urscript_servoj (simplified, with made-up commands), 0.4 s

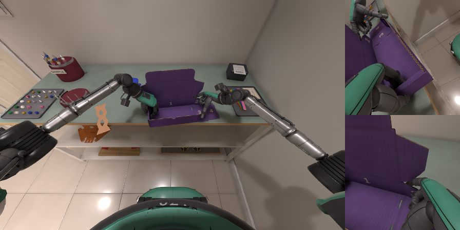R joints 38 45 -42 90 75 -47 24, 550 -135 827, -15 59 -79, 99 16 -7, 94, tips 14 -29 114, 21 115 119, 6 43 75, -10 40 66, -22 40 58. L joints 57 37 -57 83 79 -73 -51, 514 127 812, -2 16 -99, -10 98 17, 4, tips 16 -40 124, 24 -59 124, 6 -58 123, -10 -43 54, -22 -42 51. Torso joints 257. Base. Head 0 46. Camera 127 0 1302, 61 0 -79, 0 -100 0
right: servoj([0.6670, 0.7784, -0.7278, 1.5691, 1.3110, -0.8146, 0.4238])
right: rq_move(6)
right: set_thumb([0.014, -0.029, 0.114])
right: set_index([0.021, 0.115, 0.119])
right: set_middle([0.006, 0.043, 0.075])
right: set_ring([-0.010, 0.040, 0.066])
right: set_little([-0.022, 0.040, 0.058])
left: servoj([0.9872, 0.6371, -1.0012, 1.4446, 1.3856, -1.2811, -0.8833])
left: rq_move(245)
left: set_thumb([0.016, -0.040, 0.124])
left: set_index([0.024, -0.059, 0.124])
left: set_middle([0.006, -0.058, 0.123])
left: set_ring([-0.010, -0.043, 0.054])
left: set_little([-0.022, -0.042, 0.051])
set_torso([0.257])
set_base([0.000, 0.000, 0.0000])
set_head([0.0008, 0.8024])

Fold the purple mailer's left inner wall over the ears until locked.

right: servoj([0.6644, 0.7772, -0.7279, 1.5669, 1.3104, -0.8102, 0.4213])
right: rq_move(13)
right: set_thumb([0.013, -0.028, 0.115])
right: set_index([0.021, 0.113, 0.120])
right: set_middle([0.006, 0.044, 0.075])
right: set_ring([-0.010, 0.041, 0.066])
right: set_little([-0.021, 0.039, 0.059])
left: servoj([0.9884, 0.6309, -1.0018, 1.4314, 1.3909, -1.2859, -0.8873])
left: rq_move(255)
left: set_thumb([0.018, -0.069, 0.110])
left: set_index([0.021, -0.047, 0.120])
left: set_middle([0.006, -0.051, 0.119])
left: set_ring([-0.011, -0.043, 0.056])
set_base([0.000, 0.000, -0.0003])
set_head([0.0013, 0.8008])
